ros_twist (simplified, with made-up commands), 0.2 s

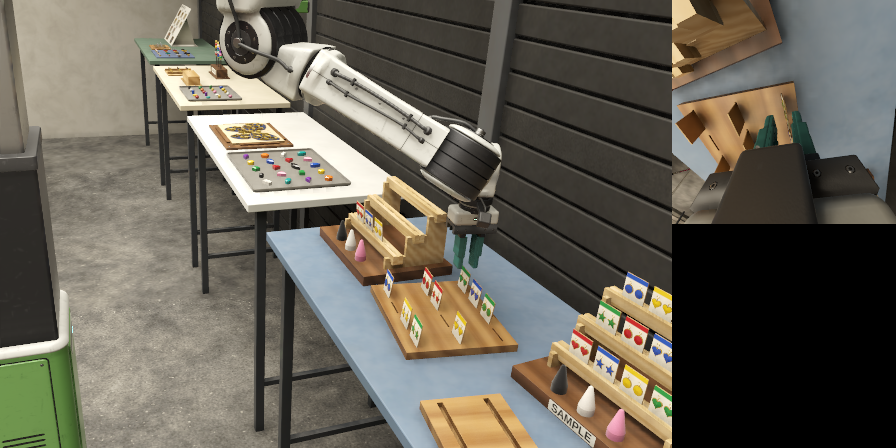R 784 11 83, -1 1 -100, 99 -17 -1, 24. Base. Camera 50 -1043 671, 35 86 -38, 93 -36 5

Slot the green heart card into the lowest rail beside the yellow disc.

twist: {linear: {x: 0.001, y: -0.001, z: -0.044}, angular: {x: -0.05, y: -0.03, z: 0.00}}
gripper: {position: 0.024}
cmd_vel: {linear: {x: 0.000, y: 0.000}, angular: {z: 0.00}}
